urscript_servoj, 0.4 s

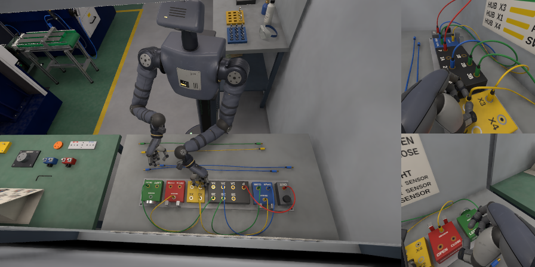R joints 28 22 -48 125 -1 -89 102, 512 -36 196, 36 53 -77, 83 -56 0, 10, tips 18 29 106, 17 65 108, 6 43 74, -10 41 66, -21 39 60. L joints 15 -2 -32 90 -49 -101 135, 545 171 64, 64 15 -75, 19 -98 -3, 2, tips 18 -34 106, 18 -57 108, 6 -45 63, -10 -43 55, -22 -42 50. Torso joints 806. Base. Camera 730 314 1053, -44 -22 -87, -31 95 -8
servoj([0.4903, 0.3885, -0.8436, 2.1805, -0.0179, -1.5494, 1.7811]) # right
rq_move(228) # right
set_thumb([0.018, 0.029, 0.106]) # right
set_index([0.017, 0.065, 0.108]) # right
set_middle([0.006, 0.043, 0.074]) # right
set_ring([-0.010, 0.041, 0.066]) # right
set_little([-0.021, 0.039, 0.060]) # right
servoj([0.2662, -0.0307, -0.5656, 1.5705, -0.8577, -1.7698, 2.3594]) # left
rq_move(249) # left
set_thumb([0.018, -0.034, 0.106]) # left
set_index([0.018, -0.057, 0.108]) # left
set_middle([0.006, -0.045, 0.063]) # left
set_ring([-0.010, -0.043, 0.055]) # left
set_little([-0.022, -0.042, 0.050]) # left
set_torso([0.806])
set_base([0.000, 0.000, 0.0000])

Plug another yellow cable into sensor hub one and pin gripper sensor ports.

servoj([0.4911, 0.3877, -0.8435, 2.1783, -0.0174, -1.5484, 1.7809]) # right
set_middle([0.006, 0.044, 0.075]) # right
set_ring([-0.010, 0.041, 0.065]) # right
servoj([0.2571, -0.0308, -0.5662, 1.5557, -0.8554, -1.7533, 2.3721]) # left
rq_move(255) # left
set_thumb([0.018, -0.046, 0.100]) # left
set_index([0.021, -0.045, 0.101]) # left
set_middle([0.007, -0.045, 0.063]) # left
set_little([-0.022, -0.042, 0.051]) # left
set_base([0.000, 0.000, 0.0003])
